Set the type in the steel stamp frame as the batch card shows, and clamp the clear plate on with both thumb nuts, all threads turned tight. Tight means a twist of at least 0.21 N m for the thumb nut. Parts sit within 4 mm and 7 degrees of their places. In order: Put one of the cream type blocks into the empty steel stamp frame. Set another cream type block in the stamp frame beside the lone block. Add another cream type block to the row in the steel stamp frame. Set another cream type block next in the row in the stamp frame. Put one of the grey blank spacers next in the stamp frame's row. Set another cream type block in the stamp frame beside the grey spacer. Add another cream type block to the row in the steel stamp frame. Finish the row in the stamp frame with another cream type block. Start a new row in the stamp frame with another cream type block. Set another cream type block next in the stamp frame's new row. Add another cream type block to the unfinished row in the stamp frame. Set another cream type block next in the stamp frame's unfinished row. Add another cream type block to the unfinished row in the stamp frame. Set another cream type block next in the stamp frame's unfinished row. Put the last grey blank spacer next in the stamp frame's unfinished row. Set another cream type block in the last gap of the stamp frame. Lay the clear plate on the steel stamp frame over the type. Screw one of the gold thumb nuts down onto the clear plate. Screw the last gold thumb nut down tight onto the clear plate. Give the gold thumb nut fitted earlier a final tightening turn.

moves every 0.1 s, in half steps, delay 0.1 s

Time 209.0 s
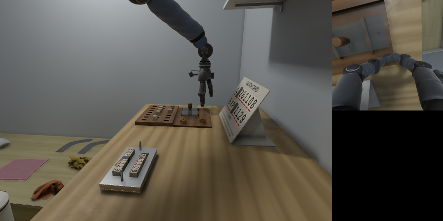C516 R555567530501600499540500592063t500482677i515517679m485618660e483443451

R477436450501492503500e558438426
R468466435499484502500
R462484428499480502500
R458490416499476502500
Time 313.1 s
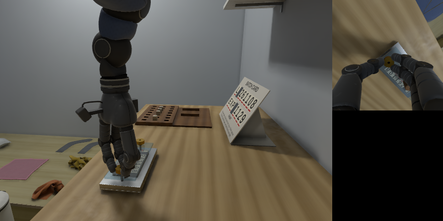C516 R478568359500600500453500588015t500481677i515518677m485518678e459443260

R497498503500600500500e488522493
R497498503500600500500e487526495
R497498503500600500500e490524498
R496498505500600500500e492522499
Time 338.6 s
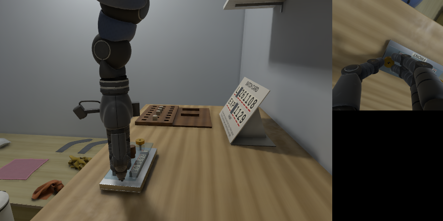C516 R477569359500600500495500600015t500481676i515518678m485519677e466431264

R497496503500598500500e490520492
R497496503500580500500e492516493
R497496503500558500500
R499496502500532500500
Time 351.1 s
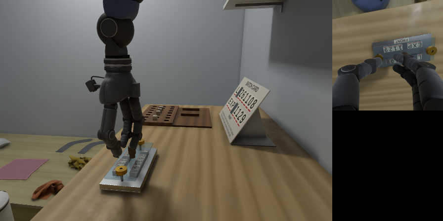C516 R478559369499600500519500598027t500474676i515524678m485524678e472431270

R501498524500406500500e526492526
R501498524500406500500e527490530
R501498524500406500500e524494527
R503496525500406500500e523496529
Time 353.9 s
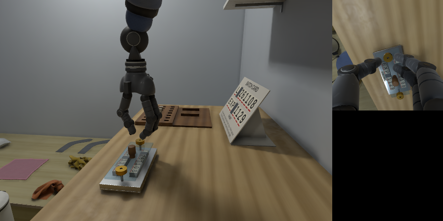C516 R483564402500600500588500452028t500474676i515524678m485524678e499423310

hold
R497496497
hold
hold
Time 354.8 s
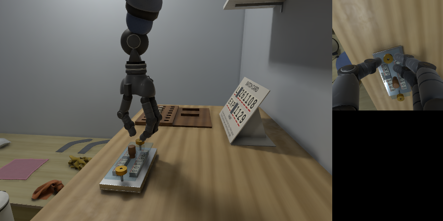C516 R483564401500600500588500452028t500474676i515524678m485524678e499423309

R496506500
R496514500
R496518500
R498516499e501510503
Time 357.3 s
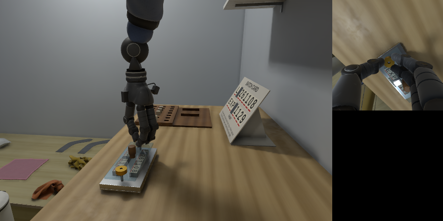C516 R483569402500600500561500420014t500481676i515518678m485518678e499425311

R497496501500548500500t500513495i500490497m500488496e500504496
R499496502500548500500
R499496502500548500500t500515494i500489496m500487496
R498496499500548500500t500517493i500487495m500485495e497506497
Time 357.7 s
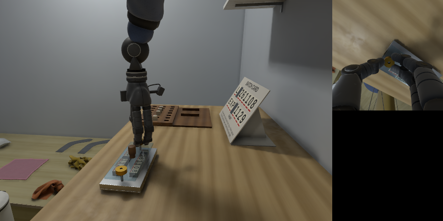C516 R483569402500600501529501404014t500481676i515518678m485518678e499426310

R498496499500548500500t500519492i500485494m500483494
R500496500500548500500
R498496499500546500500
R498496499500534500500
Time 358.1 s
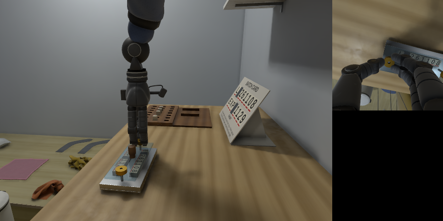C516 R484569402500600500495500400013t500482676i515517678m485518678e499426310

R498496499500522500500t500516493i500487495m500485495e499504493
R498496499500516500500t500518492i500486495m500484494
R498496499500516500500
R498498499500494500500
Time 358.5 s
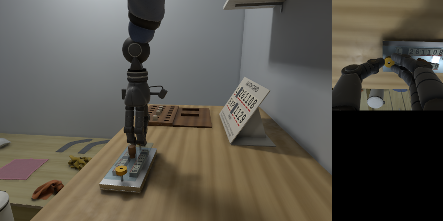C516 R484569402500600500478500402013t500482676i515517678m485518678e499427310

hold
hold
hold
hold
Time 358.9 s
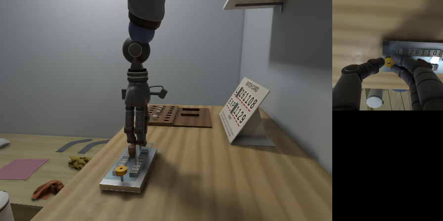C516 R484569402500600500482500402013t500482676i515517678m485518678e499426310

R498496499500508500500t500513494i500490496m500488495
R498496499500514500500t500512495m500489496
R498496499501526498500i500491497
R498496499501534498500t500515494i500490496m500487495e497506492
R498496499500532500500t500517492i500488495m500484494
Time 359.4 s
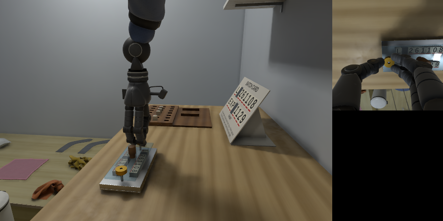C516 R484569402500600500469500405014t500481676i515517678m485519678e499427310

R498498499500524500500t500519492i500487495m500483494
R496498498500514500500
R496496498m500482493
hold
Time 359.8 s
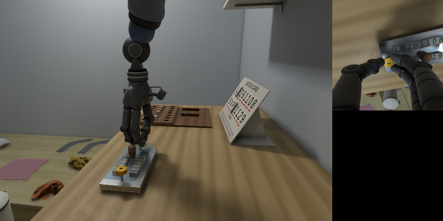C516 R484569402500600500456500410013t500482676i515517677m485519678e499427310

hold
R496496498500508500500
R498496499500516500500
R498496499500526500500
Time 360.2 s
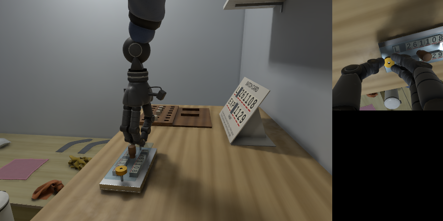C516 R484569402500600500452500412013t500482676i515517677m485519678e499427310

R498496499500534500500
R498496499501532498500e496508494
R496496498501524498500
R496496498500514500500
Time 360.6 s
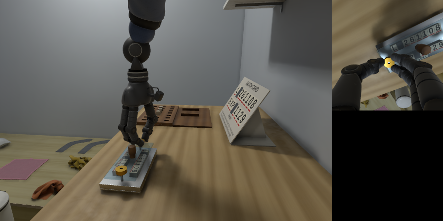C516 R484569402500600500435500424013t500482676i515516677m485519678e498428309

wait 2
Rt500514494i500491496m500487495
Rt500505498i500497499m500495499
Rt500499500i500501500m500501500
Rt500498500i500502500m500502500
Rt500497500i500504500m500503500
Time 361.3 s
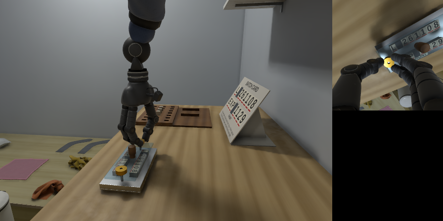C516 R484569402500600500434500425017t500479676i515518678m485520679e499428309

R497494501500502500500t500496500i500504500m500504500
R497480501t500487500i500514500m500512500
R498460499t500480500i500524499m500519499
R499440497t500483500i500521499
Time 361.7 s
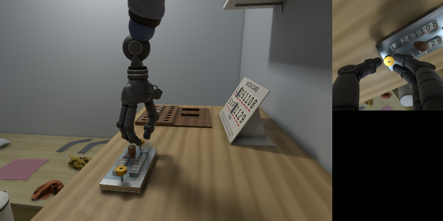C516 R484565402500600500433500426040t500468677i515530678m485530679e498427307

R498426499i500512500e484502465
R498426499t500497500i500502501m500504500
R498436499e492486482
R498452499e497478490
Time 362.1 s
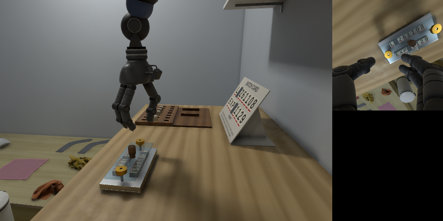C516 R484551402500600501433500426060t500458676i515541678m485540678e495426301

R498466499e500480496
R499480502e501490498
Re503494499
hold
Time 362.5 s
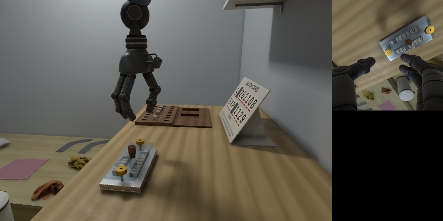C516 R484547402500600500433500426060t500458676i515541678m485541678e495423301

hold
hold
hold
hold
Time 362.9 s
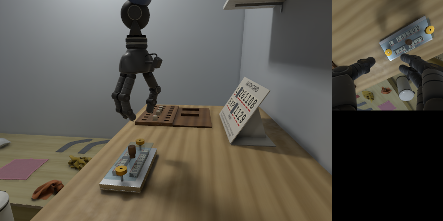C516 R484547402500600500433500426060t500458676i515541678m485541678e495423301

hold
hold
hold
hold
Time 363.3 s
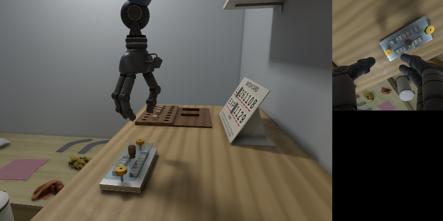C516 R484547402500600500433500426060t500458676i515541678m485541678e495423301

done
